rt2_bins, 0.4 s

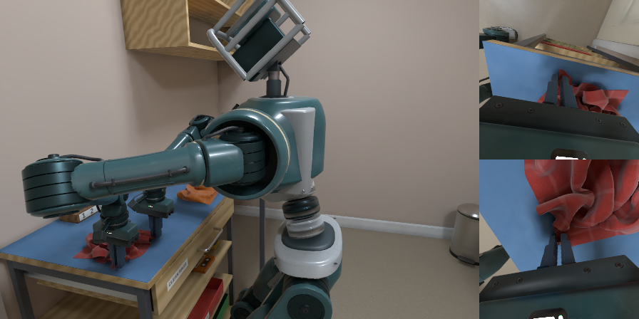R 413 6 814, 7 0 -100, 100 0 7, 8. L 427 174 813, 8 -1 -100, 100 1 8, 7. Base. Camera -110 754 1303, 28 -92 -27, -96 -29 -2

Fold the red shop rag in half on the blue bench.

0 128 128 132 128 128 128 245 128 127 132 128 128 128 238 128 128 128
